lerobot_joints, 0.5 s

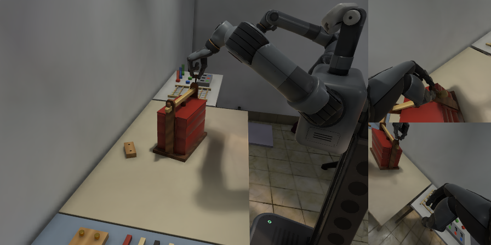R joints 114 119 -93 113 118 -70 -12, 481 -420 305, -1 0 -100, 88 48 -1, 30, tips 16 23 123, 26 70 124, 6 70 124, -13 40 66. L joints 122 53 -96 110 84 -80 100, 582 20 281, 2 0 -100, -95 -31 -2, 1, tips 16 -33 123, 24 -57 124, 6 -45 64, -14 -42 56. Torso joints 520. Base. Camera 114 1053 636, 40 -79 -46, -89 -46 4
{"right_j1.pos": 113.9, "right_j2.pos": 119.5, "right_j3.pos": -93.2, "right_j4.pos": 113.0, "right_j5.pos": 118.2, "right_j6.pos": -70.3, "right_j7.pos": -12.0, "right_grip.pos": 31, "right_thumb_x.pos": 16.4, "right_thumb_y.pos": 23.4, "right_thumb_z.pos": 123.4, "right_index_x.pos": 25.6, "right_index_y.pos": 69.9, "right_index_z.pos": 124.5, "right_middle_x.pos": 5.6, "right_middle_y.pos": 69.6, "right_middle_z.pos": 124.0, "right_ring_x.pos": -13.1, "right_ring_y.pos": 40.0, "right_ring_z.pos": 66.2, "left_j1.pos": 121.7, "left_j2.pos": 52.5, "left_j3.pos": -96.2, "left_j4.pos": 109.8, "left_j5.pos": 84.5, "left_j6.pos": -80.2, "left_j7.pos": 99.8, "left_grip.pos": 1, "left_thumb_x.pos": 16.4, "left_thumb_y.pos": -33.0, "left_thumb_z.pos": 123.0, "left_index_x.pos": 24.4, "left_index_y.pos": -57.0, "left_index_z.pos": 124.1, "left_middle_x.pos": 5.6, "left_middle_y.pos": -44.9, "left_middle_z.pos": 63.8, "left_ring_x.pos": -13.5, "left_ring_y.pos": -42.4, "left_ring_z.pos": 56.2, "t1.pos": 520.3, "forward.pos": 0.0, "left.pos": 0.0, "turn_left.pos": 0.0}

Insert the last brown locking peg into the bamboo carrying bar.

{"right_j1.pos": 113.9, "right_j2.pos": 119.5, "right_j3.pos": -93.2, "right_j4.pos": 113.0, "right_j5.pos": 118.3, "right_j6.pos": -70.3, "right_j7.pos": -12.0, "right_grip.pos": 31, "right_thumb_x.pos": 16.5, "right_thumb_y.pos": 23.3, "right_thumb_z.pos": 123.4, "right_index_x.pos": 25.2, "right_index_y.pos": 69.7, "right_index_z.pos": 124.4, "right_middle_x.pos": 5.6, "right_middle_y.pos": 69.6, "right_middle_z.pos": 123.9, "right_ring_x.pos": -13.4, "right_ring_y.pos": 40.8, "right_ring_z.pos": 66.0, "left_j1.pos": 121.4, "left_j2.pos": 52.7, "left_j3.pos": -96.3, "left_j4.pos": 110.2, "left_j5.pos": 84.1, "left_j6.pos": -79.8, "left_j7.pos": 99.9, "left_grip.pos": 0, "left_thumb_x.pos": 18.7, "left_thumb_y.pos": -41.1, "left_thumb_z.pos": 120.9, "left_index_x.pos": 23.5, "left_index_y.pos": -48.9, "left_index_z.pos": 121.1, "left_middle_x.pos": 5.6, "left_middle_y.pos": -44.9, "left_middle_z.pos": 63.7, "left_ring_x.pos": -13.4, "left_ring_y.pos": -42.5, "left_ring_z.pos": 56.1, "t1.pos": 520.3, "forward.pos": 0.0, "left.pos": 0.0, "turn_left.pos": 0.0}
